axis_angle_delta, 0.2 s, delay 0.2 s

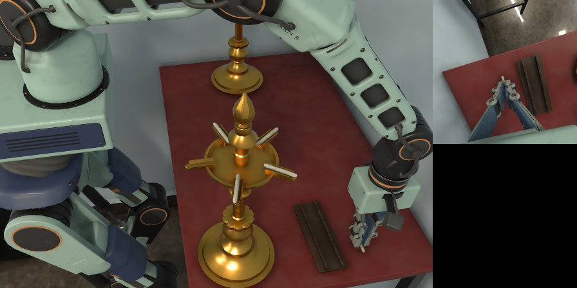R 549 -248 743, 0 0 -100, -100 2 0, 5. Base. Camera 193 -650 1466, 12 69 -71, 99 -17 0

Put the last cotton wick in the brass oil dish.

position: -2.8 1.8 6.4; rotation: -0.01 0.01 1.00 10.2; gripper: 0.0
base: 0.0 0.0 0.0
